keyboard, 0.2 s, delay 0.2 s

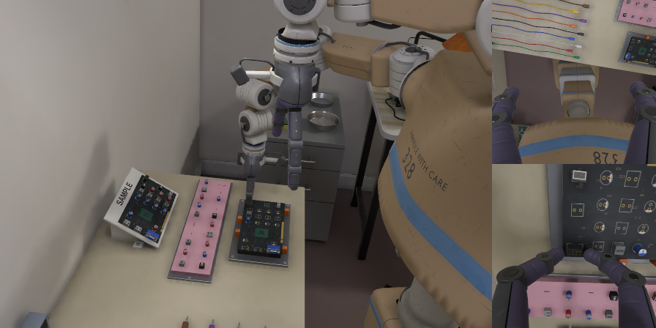R 56 801 1089, 0 100 0, -10 0 -99, 22, tips 0 -20 146, 0 19 146. L 80 378 630, 0 100 0, -11 0 99, 126, tips 0 75 146, 0 -74 147. Base. Camera 848, 3 54 84, 100 -6 0

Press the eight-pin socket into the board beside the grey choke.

R> r1 x11 thumb 0 2 0 index 0 -1 0
